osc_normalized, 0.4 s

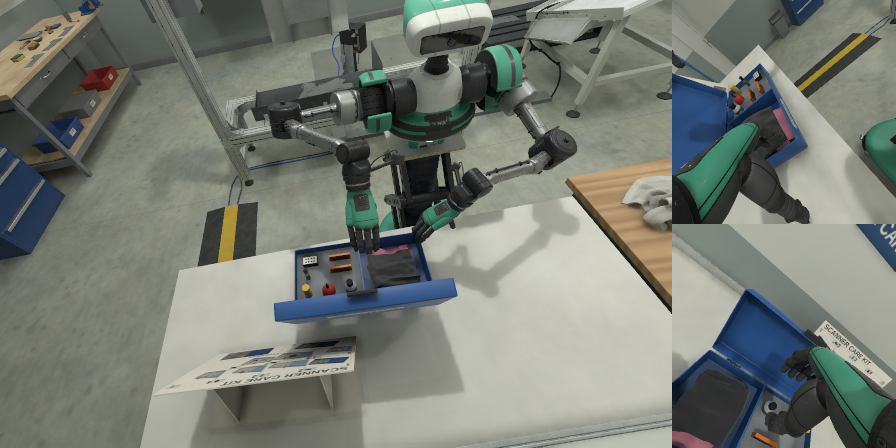R 511 -311 1122, 0 0 -100, 100 -4 0, 62, tips 15 8 124, 21 85 125, 4 85 125, -13 86 122, -28 88 109. L 416 -97 954, 1 8 -100, 1 100 8, 96, tips 15 12 123, 21 -106 124, 4 -106 125, -13 -106 122, -28 -103 103. Base. Camera 974 -364 1781, -62 -4 -78, 12 98 -14

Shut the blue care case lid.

[0.262, -0.099, 0.203, 0.004, 0.021, -0.014, -0.29, 0.000, 0.000, 0.000, 0.000, 0.000, 0.000, 0.000, 0.000, 0.000, 0.000, 0.000, 0.000, 0.000, 0.000, 0.000, -0.008, 0.107, 0.050, -0.025, 0.001, 0.031, -1.00, 0.000, 0.000, 0.000, 0.000, 0.000, 0.000, 0.000, 0.000, 0.000, 0.000, 0.000, 0.000, 0.000, 0.000, 0.000, 0.000, 0.000, 0.000]
